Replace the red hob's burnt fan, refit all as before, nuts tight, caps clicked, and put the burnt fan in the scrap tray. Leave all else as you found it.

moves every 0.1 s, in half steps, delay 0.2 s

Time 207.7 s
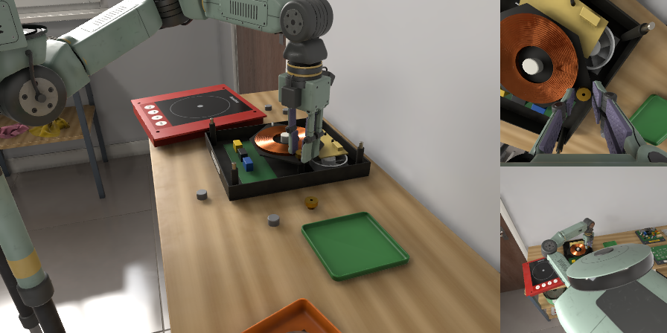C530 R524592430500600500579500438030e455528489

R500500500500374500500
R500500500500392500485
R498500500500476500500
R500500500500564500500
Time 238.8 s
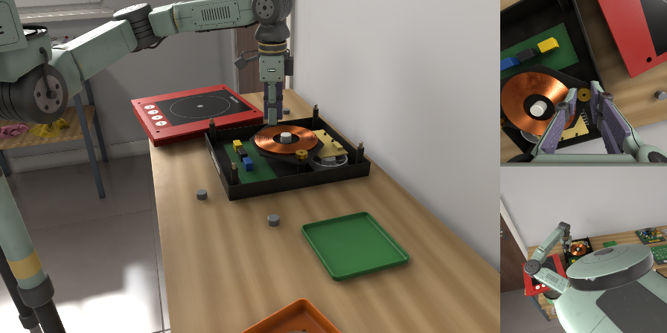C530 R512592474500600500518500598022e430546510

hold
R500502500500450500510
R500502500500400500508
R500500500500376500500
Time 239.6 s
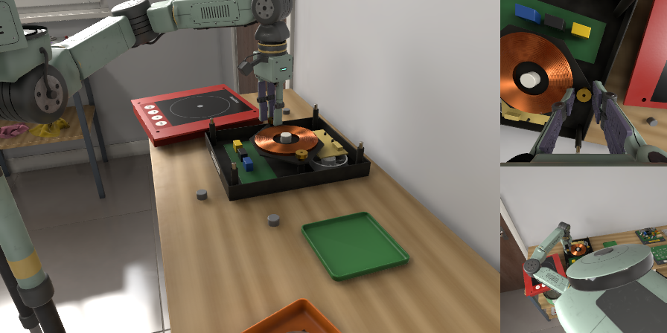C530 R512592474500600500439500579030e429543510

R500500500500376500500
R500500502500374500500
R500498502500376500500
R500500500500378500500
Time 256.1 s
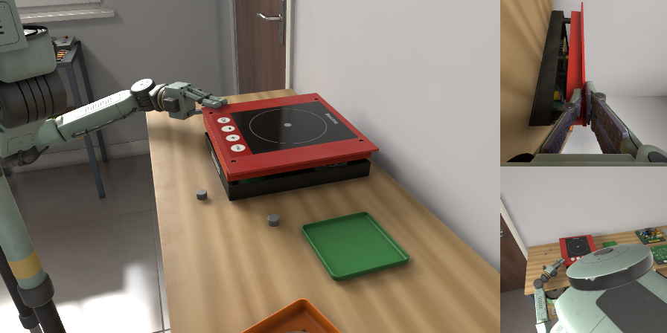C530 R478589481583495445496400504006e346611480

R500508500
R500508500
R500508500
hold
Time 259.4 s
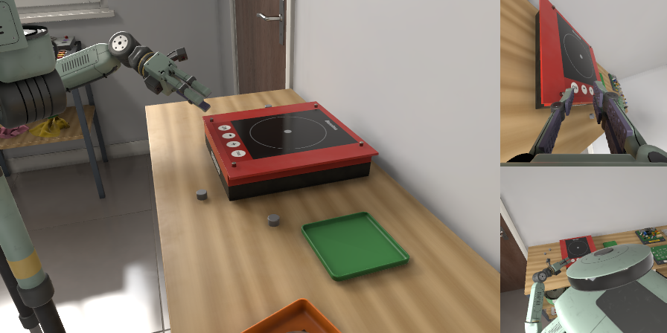C530 R470580468576539448496423437033e338585490

R506510438558536506500
R503506460536524503500
hold
R500500500500500500500
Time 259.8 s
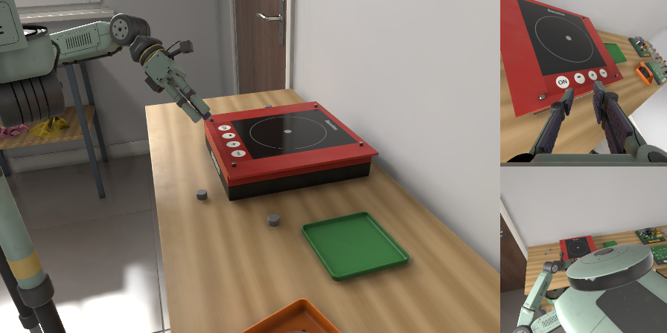C530 R472581455562564455480457412033e346565502

hold
hold
hold
hold
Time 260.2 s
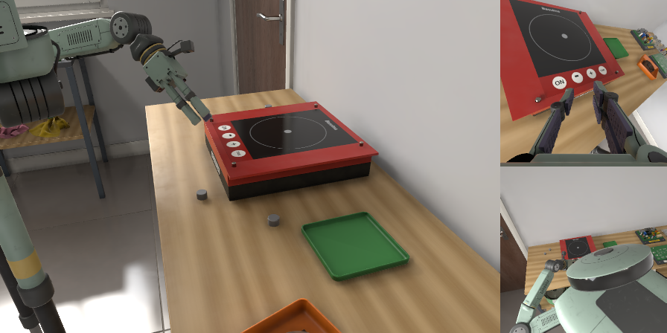C530 R472581454562565456479459411033e349561504

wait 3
R500500488510514502500
R501502472520528507500
R503504458532542511500
R502506448542552513500
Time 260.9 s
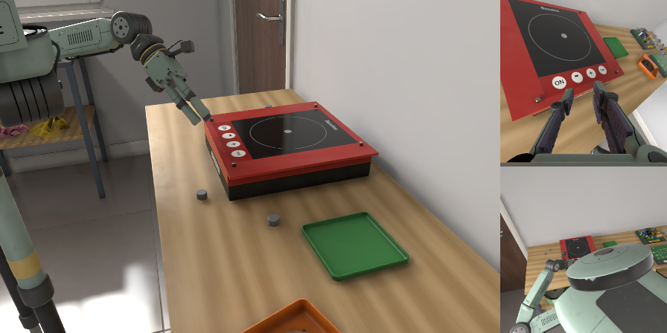C530 R472581453560566455476461411033e350561505

R502506444546558515500
R502506442546560515500
R504508440544560515500
R504512438544558515500
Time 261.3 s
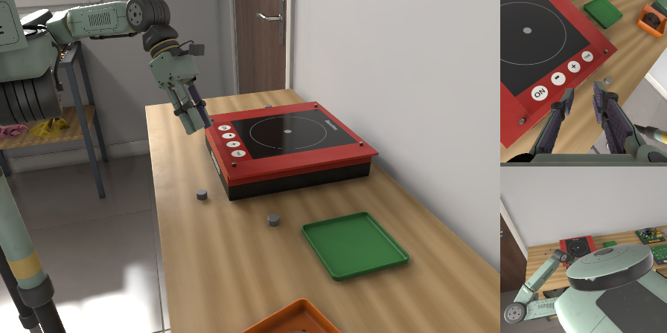C530 R472583443537583458448481417033e372546513

R504522426544558515500e675422471
R506534420542558513500e691462458
R507548414540554513500e708502442
R506558420536546511500e684508427
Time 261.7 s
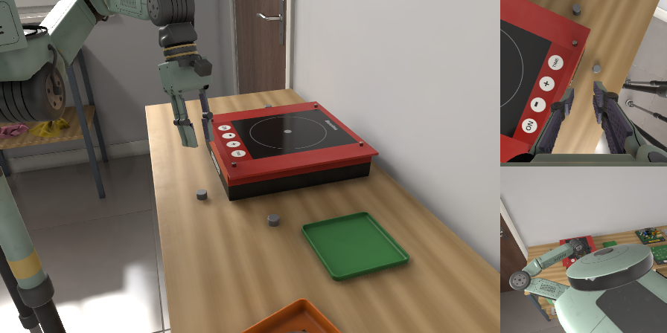C530 R473585430512597477418496442033e405528512

R504558446522530507500
R501552476
R500530496500502500500
R500512500
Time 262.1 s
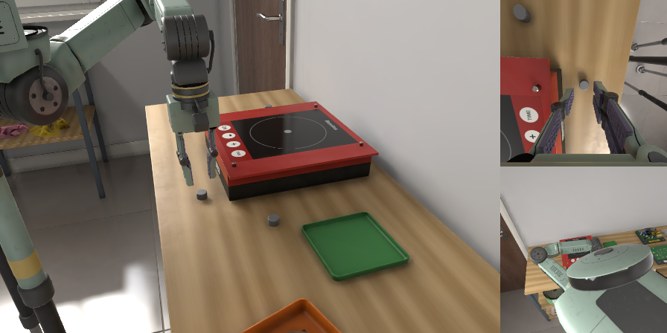C530 R474597415500600500404500472033e442528499

hold
hold
hold
R500512500
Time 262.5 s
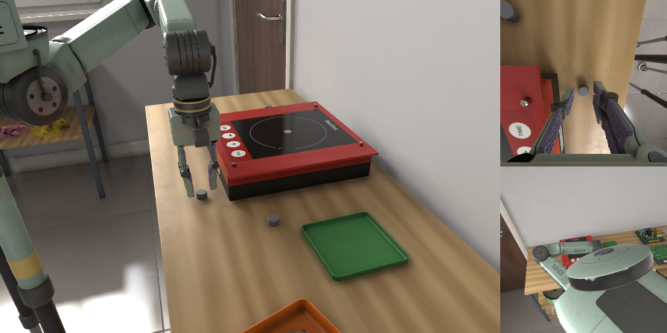C530 R474601414500600500404500473033e443529498

R500524500500500498497
R500524500
R500516500500500500500
hold
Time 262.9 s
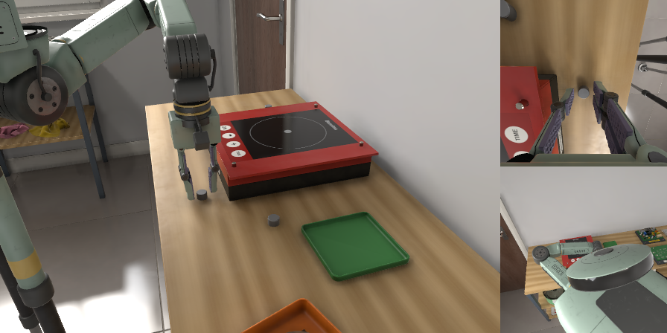C530 R474603414500600500404500473033e444530498

R500502500
R500500500500500500480
hold
hold
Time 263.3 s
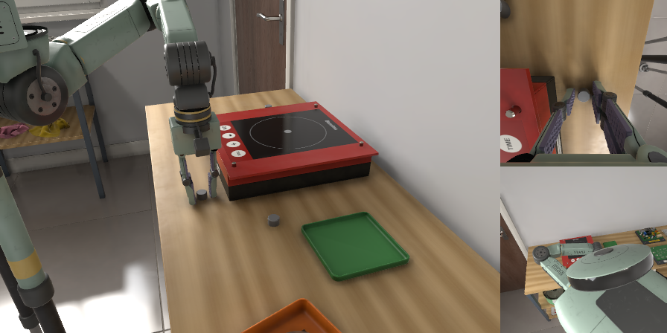C530 R474605414500600500404500473030e444531498

hold
hold
hold
hold
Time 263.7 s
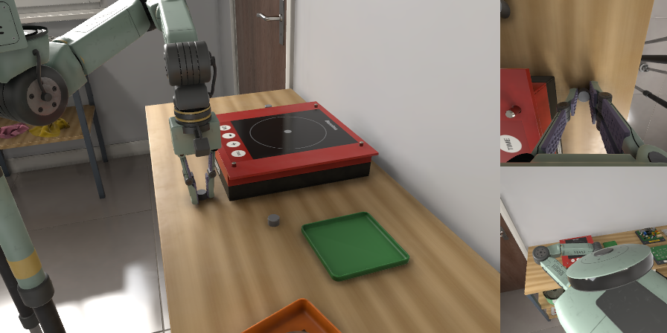C530 R474605414500600500404500473020e444531498

hold
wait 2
R500496502
R500480508
R500460516
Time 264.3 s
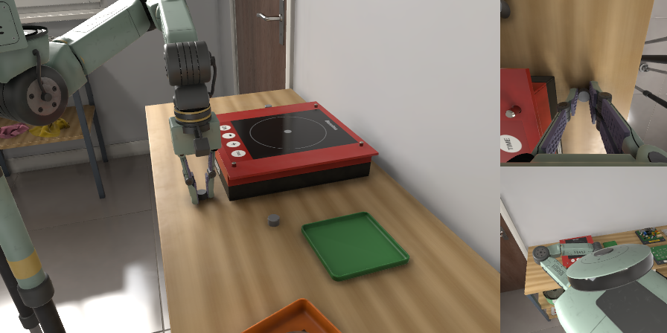C530 R474605414500600500404500473019e444531498

R501440538
R502430560
R502432576
R501440586
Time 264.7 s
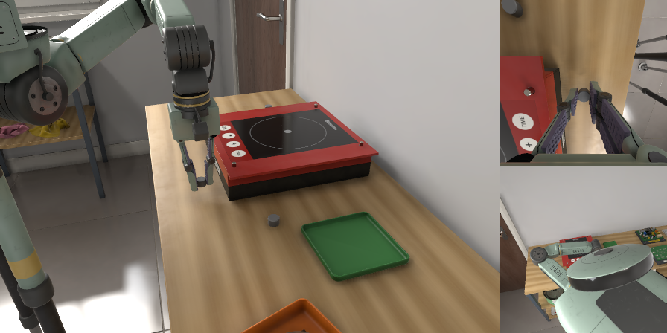C530 R474597418501600500404500473019e438528501

R503458596
R503476602
R505488606
R503494606
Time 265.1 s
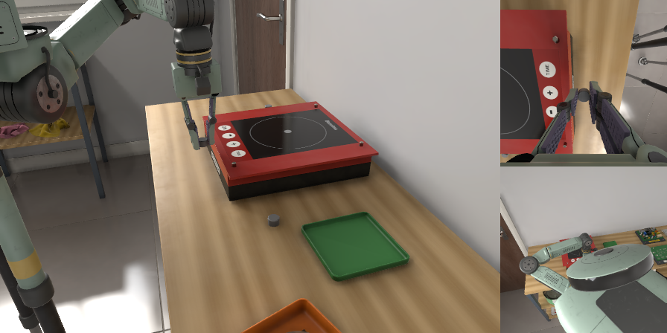C530 R475585436500600499404500473019e421529509

R503496606
R503498602
R504508580
R502516554
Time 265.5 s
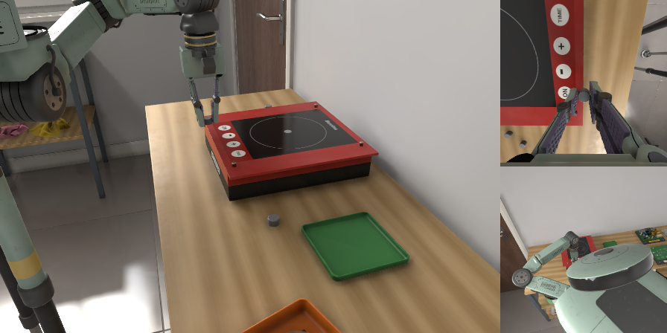C530 R475583457500600499404500473019e405534514

R501512526
R500504508
hold
hold
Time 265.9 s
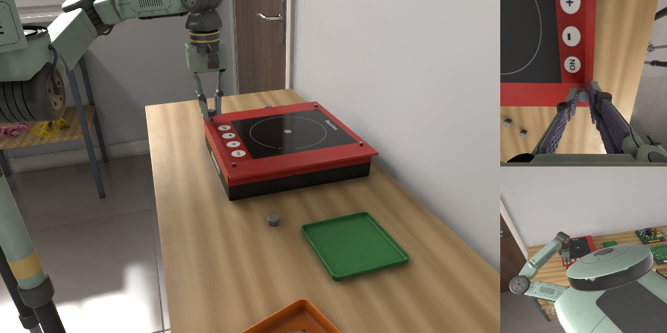C530 R476585470500600499404500473019e399538515

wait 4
R502502496
R502504496
R502508498
R500510500
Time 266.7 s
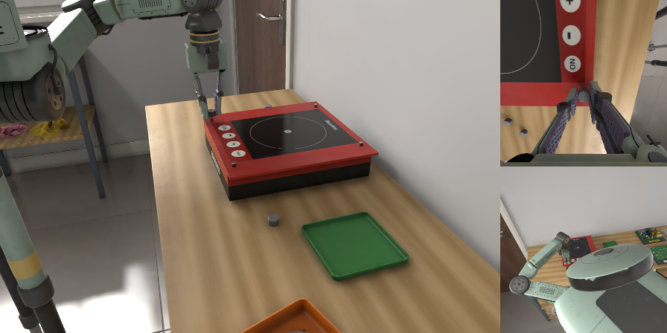C530 R476585470500600500404500473019e399538515

R500510500
R500510500
R500514500
R500518500
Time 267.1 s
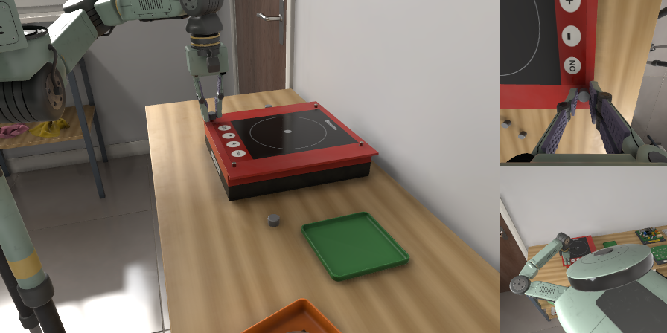C530 R476586469500600500404500473019e399539515

R500518500
R500512500
R502516500
R502520500
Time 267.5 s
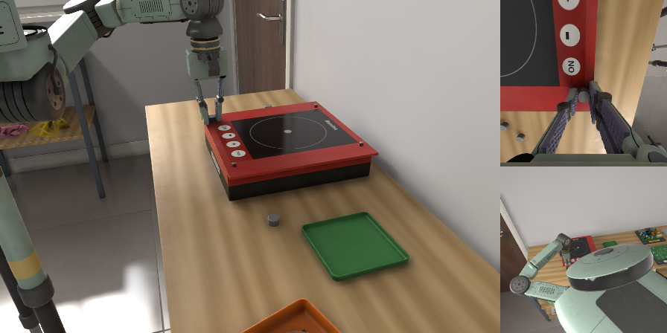C530 R476588469500600500404500473019e399540515

R502502500500500500500
hold
hold
hold
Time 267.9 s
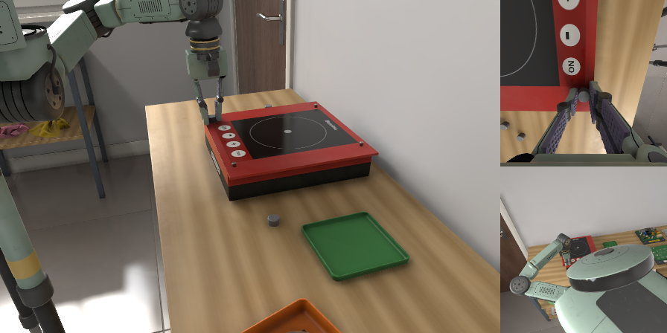C530 R476588469501600500404501473019e399539515

hold
hold
R500500500
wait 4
R500500500500500500510
R500500500500500500509
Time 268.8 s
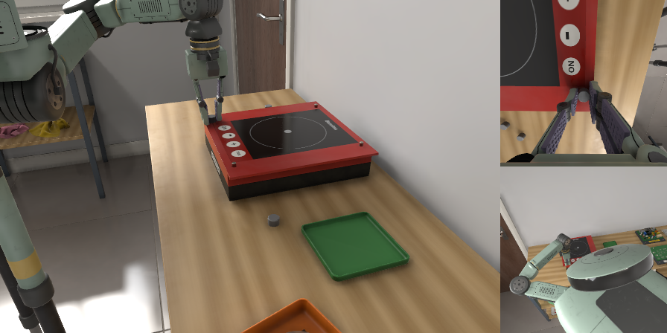C530 R476588469501600500404501473019e399539515

hold
hold
R502490500500500502505
R502470502
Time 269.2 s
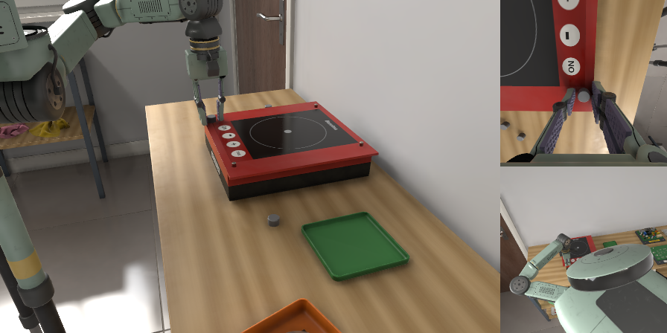C530 R476588469501600500404501473028e399539515

R511460518
R529466547
R546480573
R553500586e510480494
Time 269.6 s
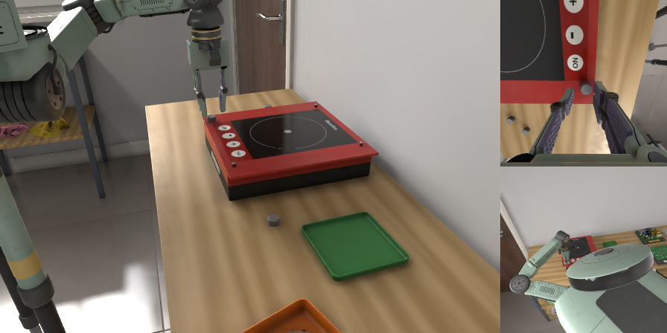C530 R477582472500600500404500473033e399537515

R555516590e512482494
R555526592e520502499
R555534590500500498500e528522503
R555538590
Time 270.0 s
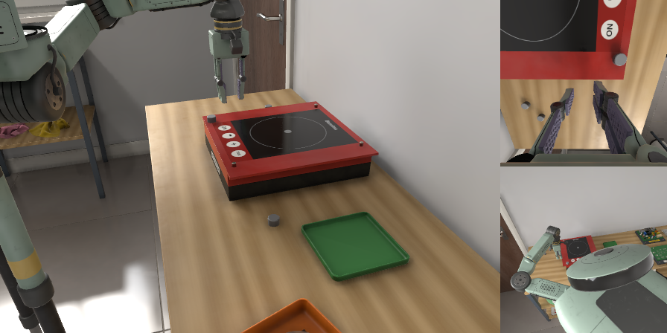C530 R488583490499600500404499473033e402534514

R553538588
R553540588
R553540588
R553542586
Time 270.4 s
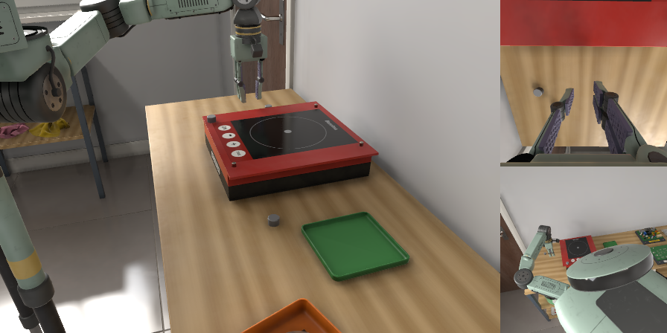C530 R500590508500600499404499473033e409539514

R548542575
R534538555
R519528531
R510514514
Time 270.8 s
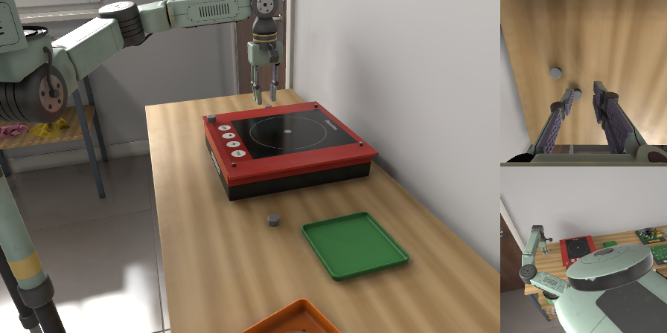C530 R510598525500600499404499473033e420544513

hold
hold
hold
hold
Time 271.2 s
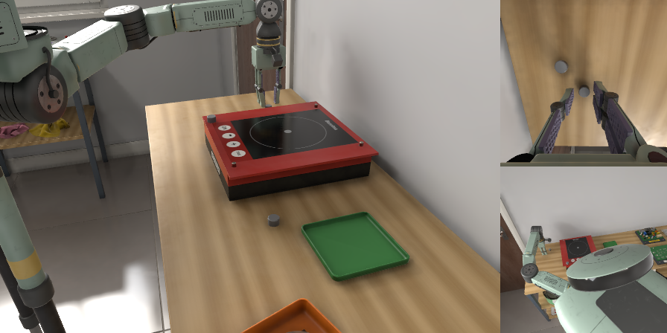C530 R511601527500600500404500473033e423546513

R500512502
R500522504500500500497
R500524502
R500516500
R500508500
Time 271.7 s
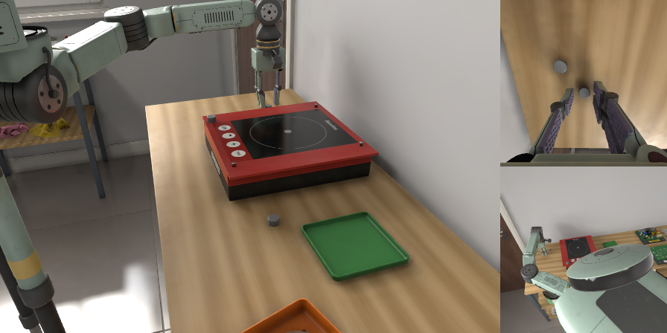C530 R511603528500600500404500473032e422547513

hold
R500500500
R500498500500500500480
hold
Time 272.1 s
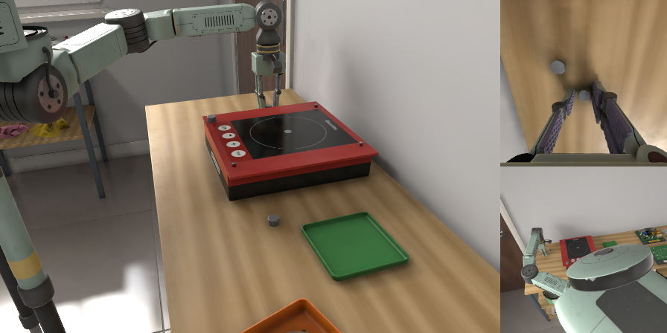C530 R511605528500600500404500473030e422549513

hold
hold
hold
hold
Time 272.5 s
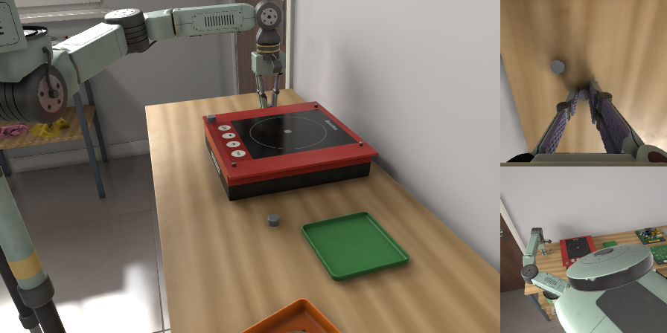C530 R511605528500600500404500473019e422548513

hold
hold
hold
hold
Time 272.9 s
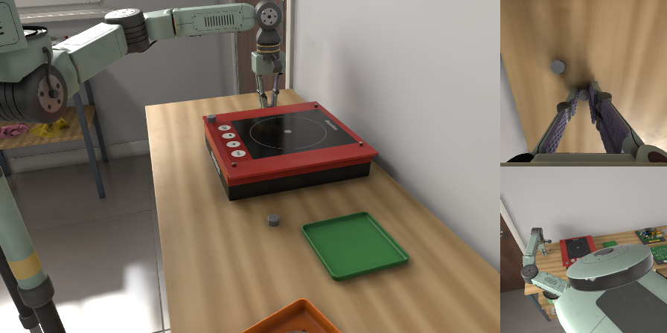C530 R511605528500600500404500473019e422548513

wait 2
R500498500
R500482498
R504462492
R521448473
R536444449
R546446433
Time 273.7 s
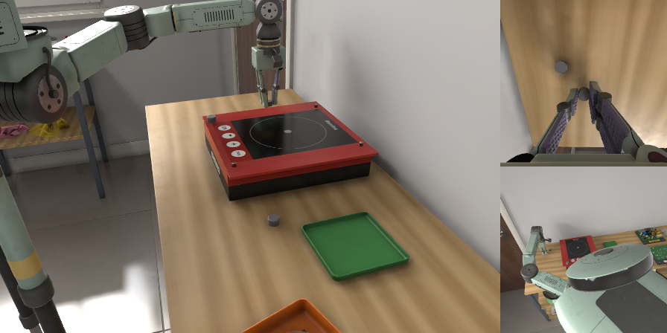C530 R512600527500600500404500473019e422547513

R550450427
R552452428
R552454426
R552462426
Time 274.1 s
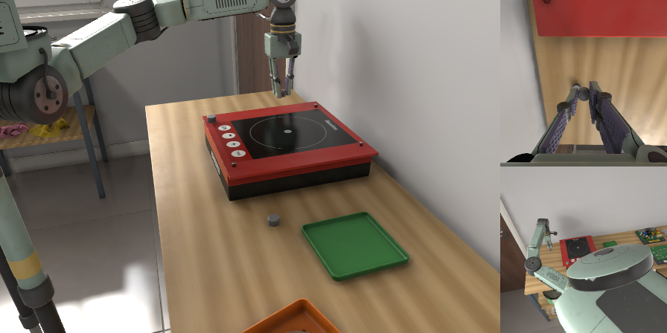C530 R522589513500600500404500473019e431541509

R556470424
R556482422
R550496427
R536516449
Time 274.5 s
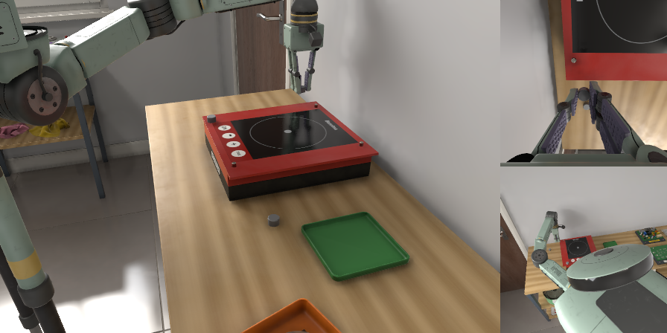C530 R533581497500600500404500473019e443536501

R521528471
R508522490
hold
R500500500
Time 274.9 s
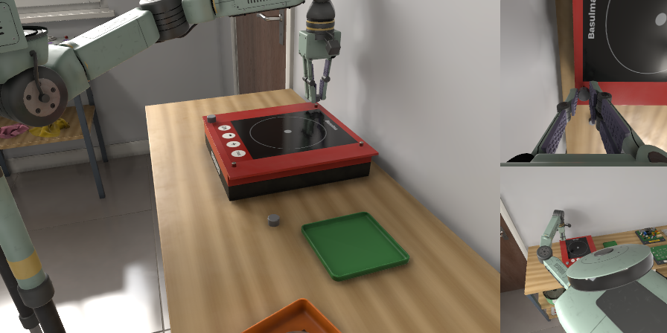C530 R540585488500600500404500473019e451537496

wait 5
R500502500
R500506500
R500510500
R500510500
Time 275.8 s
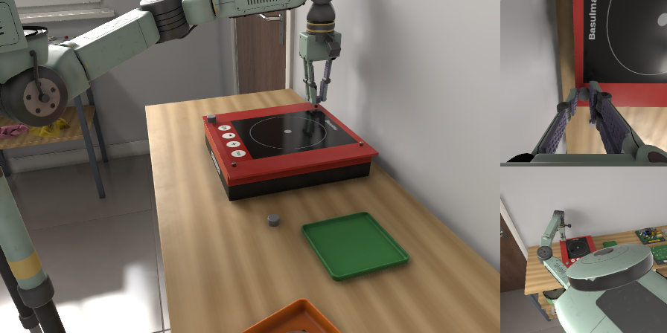C530 R540585488500600500404500473019e451538496

R500512500
R500512500
R500516500
R500512500
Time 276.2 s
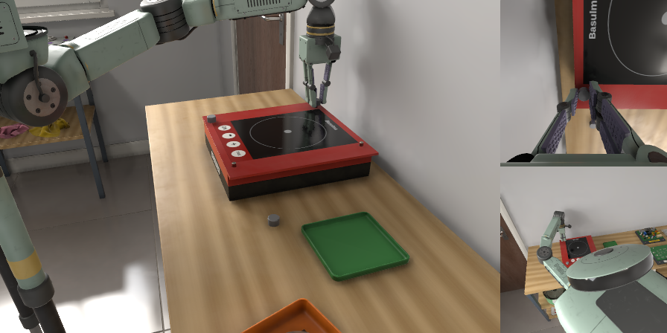C530 R540587488500600500404500473019e451538496

R500514500
R500518500
R500524500500500502500
R500528500
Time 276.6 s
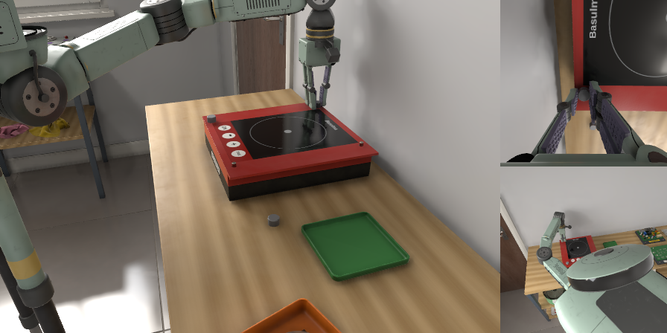C530 R540588488501600500404501473019e450539497

R502504500500500500500
R502502500
hold
R502502500500500500500
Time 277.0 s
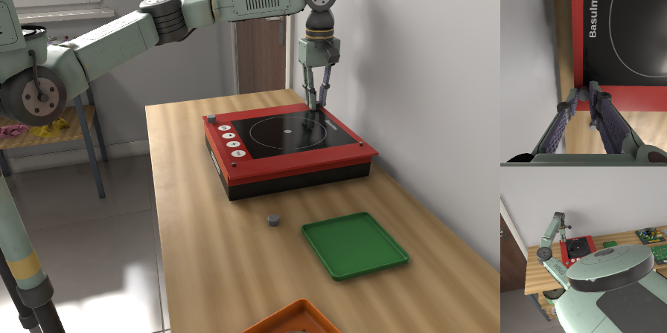C530 R540588488501600500404501473019e450539497

hold
hold
R500500500
hold
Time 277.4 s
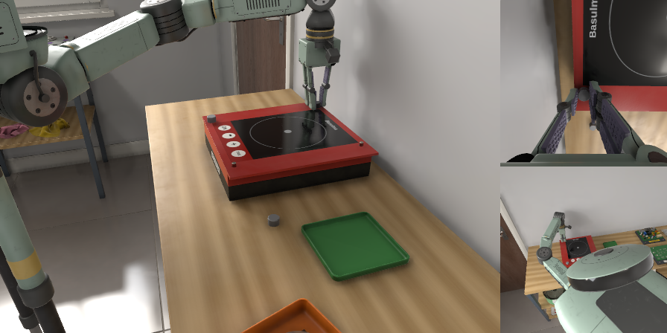C530 R540588488500600500404500473019e450539497

hold
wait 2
R500500500500500502510
R500500500500500502509
hold
